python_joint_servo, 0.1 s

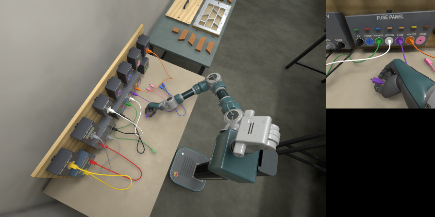R joints 48 59 -82 101 -165 24 -68, 560 -157 22, 18 60 -78, 96 -28 1, 9, tips 15 30 124, 15 64 125, 6 44 75, -10 40 66, -22 39 60. Torso joints 776. Base. Camera 378 265 1211, 7 -40 -91, -93 -37 9
arm.servo_j([0.833, 1.037, -1.430, 1.758, -2.879, 0.419, -1.189])
arm.gripper.move(0.009)
arm.move_thumb(0.015, 0.030, 0.124)
arm.move_index(0.015, 0.064, 0.125)
arm.move_middle(0.006, 0.044, 0.075)
arm.move_ring(-0.010, 0.040, 0.066)
arm.move_little(-0.022, 0.039, 0.060)
torso.move(0.776)
base.move(0.000, 0.000, 0.000)

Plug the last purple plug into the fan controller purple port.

arm.servo_j([0.804, 1.017, -1.404, 1.735, -2.885, 0.415, -1.202])
arm.move_index(0.016, 0.065, 0.125)
arm.move_middle(0.006, 0.044, 0.074)
arm.move_little(-0.021, 0.040, 0.060)
